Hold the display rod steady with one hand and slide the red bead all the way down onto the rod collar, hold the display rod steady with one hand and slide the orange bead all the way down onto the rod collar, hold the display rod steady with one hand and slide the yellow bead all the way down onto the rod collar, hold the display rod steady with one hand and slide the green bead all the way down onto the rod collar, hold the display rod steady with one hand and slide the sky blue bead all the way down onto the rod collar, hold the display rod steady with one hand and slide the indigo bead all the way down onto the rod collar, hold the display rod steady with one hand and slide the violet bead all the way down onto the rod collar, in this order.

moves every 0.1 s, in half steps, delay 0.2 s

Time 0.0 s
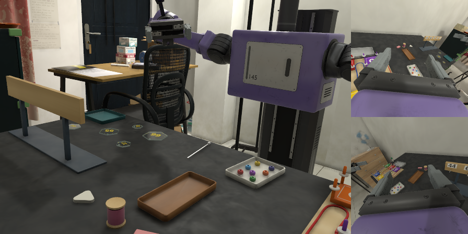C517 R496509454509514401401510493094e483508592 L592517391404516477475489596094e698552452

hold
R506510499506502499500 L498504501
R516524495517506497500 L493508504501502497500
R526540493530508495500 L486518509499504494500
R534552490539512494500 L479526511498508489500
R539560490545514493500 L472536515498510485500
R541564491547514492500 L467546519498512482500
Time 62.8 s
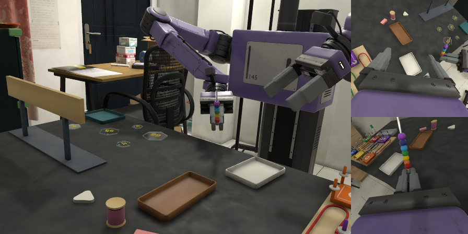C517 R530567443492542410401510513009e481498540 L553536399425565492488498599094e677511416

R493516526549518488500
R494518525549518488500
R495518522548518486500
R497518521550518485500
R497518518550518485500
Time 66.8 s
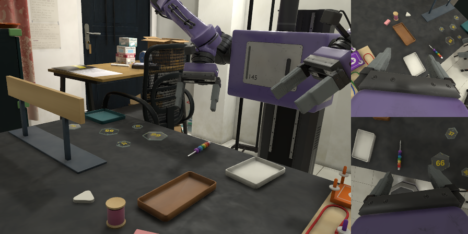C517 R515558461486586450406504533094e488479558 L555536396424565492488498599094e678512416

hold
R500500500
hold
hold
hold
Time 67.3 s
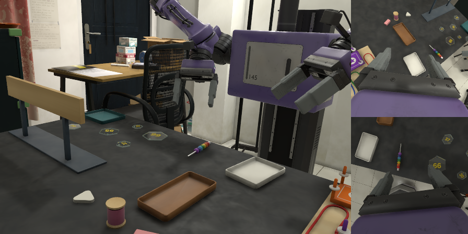C517 R514556462486583446405504530094e488480563 L555536395424565492488498599094e678512416

hold
hold
hold
hold
hold
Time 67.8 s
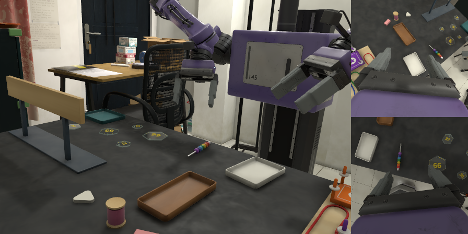C517 R514556462486583446405504531094e488480562 L555536396424565492488498599094e678512416

done
